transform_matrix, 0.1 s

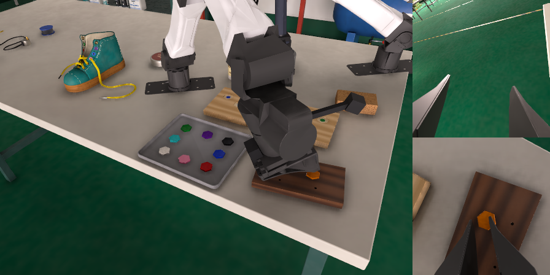R 452 -55 40, -6 40 -92, 99 10 -2, 20. L 268 323 136, 94 -18 -29, -32 -77 -56, 75. Camera 839 -259 448, -77 2 -64, 8 100 -6
right matrix: -0.082 0.995 -0.058 0.452 0.912 0.099 0.398 -0.055 0.402 -0.021 -0.915 0.040; gripper: 0.020
left matrix: 0.124 -0.319 0.940 0.268 -0.616 -0.767 -0.179 0.323 0.778 -0.556 -0.291 0.136; gripper: 0.075

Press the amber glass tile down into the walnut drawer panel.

right matrix: -0.073 0.996 -0.050 0.454 0.908 0.087 0.410 -0.056 0.413 -0.016 -0.911 0.038; gripper: 0.013
